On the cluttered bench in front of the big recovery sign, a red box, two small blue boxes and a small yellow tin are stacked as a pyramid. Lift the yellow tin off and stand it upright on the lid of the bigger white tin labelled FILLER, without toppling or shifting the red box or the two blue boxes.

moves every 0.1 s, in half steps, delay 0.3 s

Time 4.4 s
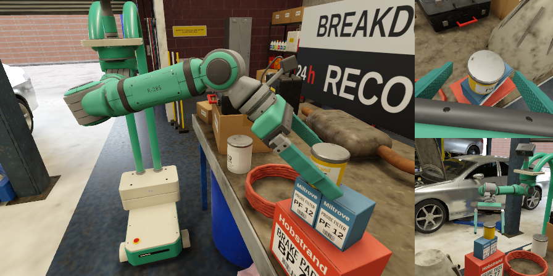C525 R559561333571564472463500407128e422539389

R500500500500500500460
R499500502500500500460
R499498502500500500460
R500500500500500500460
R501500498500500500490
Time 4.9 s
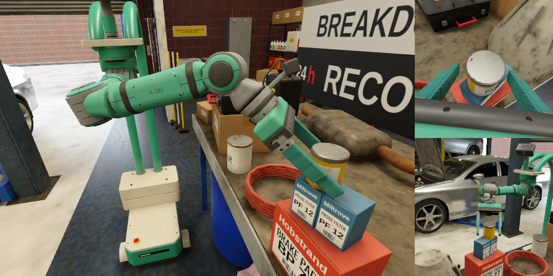C525 R559561333571564471463500407076e422539389

R500500500500500500490
R500500500500500500490
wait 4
R500486504
R497472516
R491464542500498500500
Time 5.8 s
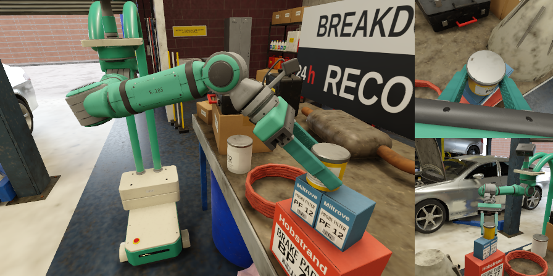C525 R559561333571564471463500407058e422539389

R483464567500494500500e462480495
R479472590500488500500e453486495
R477482602502482501500e453496495
R479492608502478501500e458504495
R478496609502478501500e460510496
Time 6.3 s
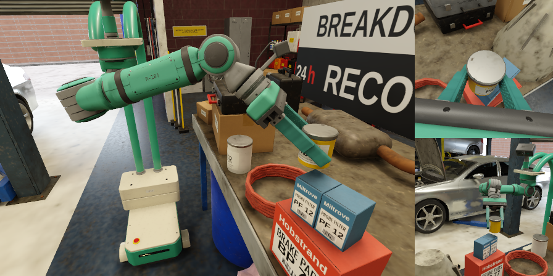C525 R556553347572564474467499406058e414535388

R477502611503476499500e463514498
R477506611502476501500e468516498
R476510609500474500500e472518498
R476514609502474501500e476520499
R476516609502474501500e480520499
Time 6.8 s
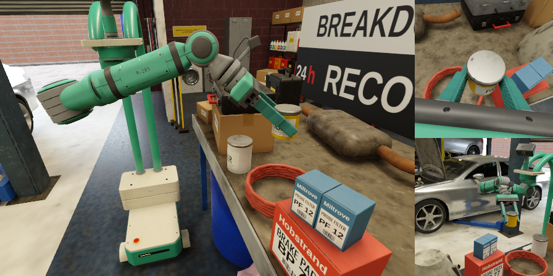C525 R549553380576564491488499401058e404537387

R478518609502474501500e485522499
R475520606502476501500e487524500
R475524606502476501500e489524499
R477530607500478500500e493524501
R476534604500480500500e496526500
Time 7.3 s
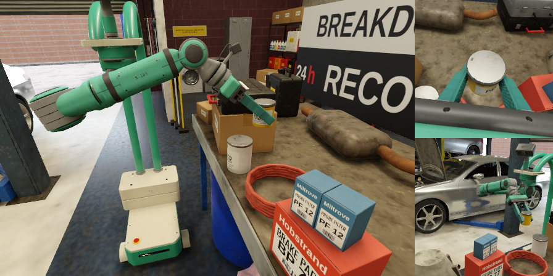C525 R542558409576565508511500401058e398543387

R476538600502484501500e497526501
R479546594502488501500e500528500
R481556584500492500500e502534501
R484562570e503536504
R488556543e501534503
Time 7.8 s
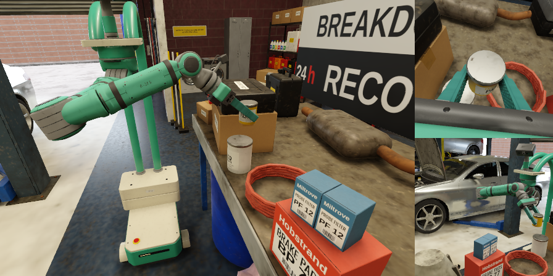C525 R537568434574565519525500403058e397549387

R495542520e498528504
R497522505e497516501
Re497504501
hold
hold
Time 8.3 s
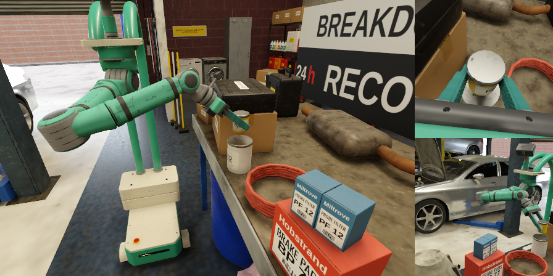C525 R534581445574564520526500403058e398557388

R501514498
R499530497
R499536497
R499534497
R498528499
R498516499e495508502
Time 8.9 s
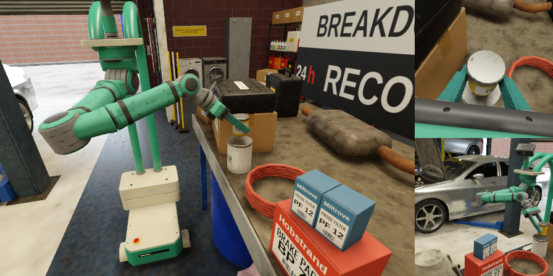C525 R534586444574564520526500404058e397562389

R500508500e497500501
Re498498499
hold
R500502500500500500500
R500502500500500500529
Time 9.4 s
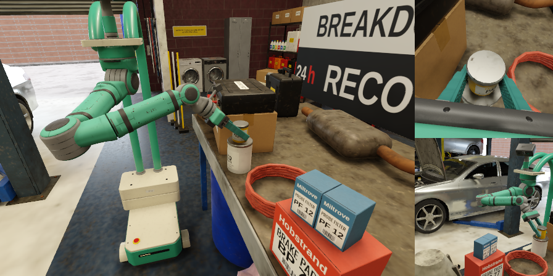C525 R534590444574564520526500403058e396564389

hold
hold
hold
R498498499
R490490497
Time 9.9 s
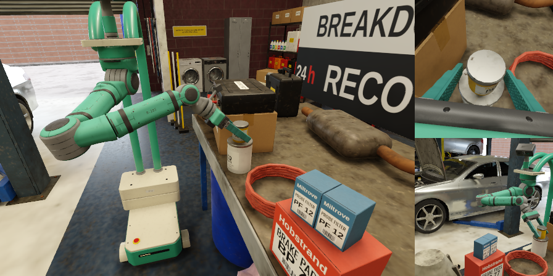C525 R534590444574564520526500403087e396564389

R480478495
R469460491
R461444490
R459430489e462448497
R463420489500500500540e465442499
R471420490500500500540e474446499
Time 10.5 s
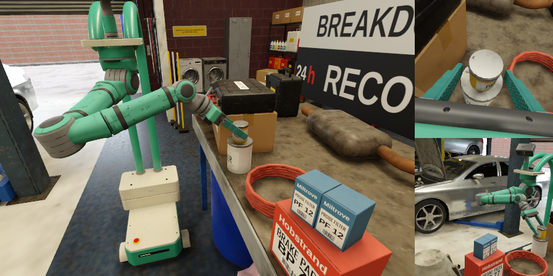C525 R528582442574564520526500403087e389559389

R477428493502500501539e482454500
R484444497e488466501
R492462498e493478501
R498482499
hold
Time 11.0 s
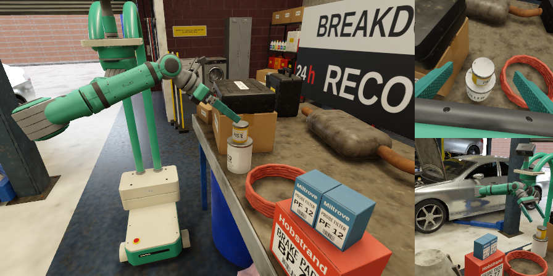C525 R520563440574564520526500403128e383546389

hold
hold
hold
hold
hold
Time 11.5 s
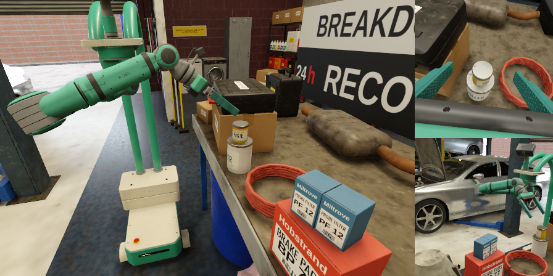C525 R519560440574564520526500403128e382544389

hold
hold
hold
hold
hold
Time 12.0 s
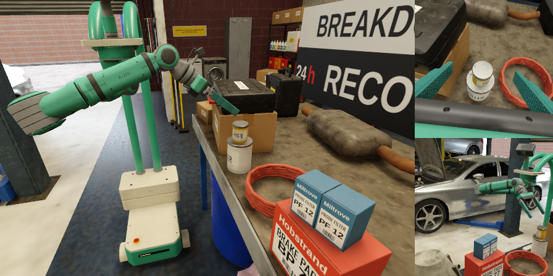C525 R519560440574564520526500403128e382544389

done
